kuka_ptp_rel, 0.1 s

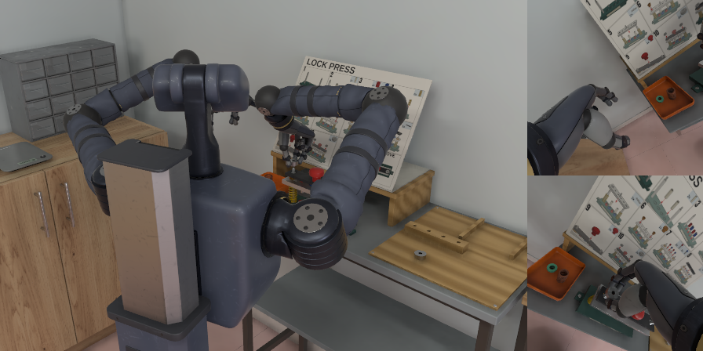R joints 119 9 -102 96 -99 88 -78, 529 26 949, 0 -1 -100, 95 -30 0, 19, tips 15 29 124, 24 63 126, 5 62 125, -10 43 56, -22 42 51. L joints 104 58 -78 98 86 -78 24, 573 274 1001, 0 0 -100, -96 29 0, 73, tips 15 -3 124, 24 -91 126, 6 -91 125, -10 -40 66, -22 -39 59. Torso joints 526. Base. Camera -777 -562 1561, 81 42 -42, 46 -89 -1

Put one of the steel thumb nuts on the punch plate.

R: PTP_REL {A1 -0.12, A2 0.11, A3 -0.12, A4 0.35, A5 -0.16, A6 -0.09, A7 0.29}
R: GRIP(4.1)
L: GRIP(73.6)
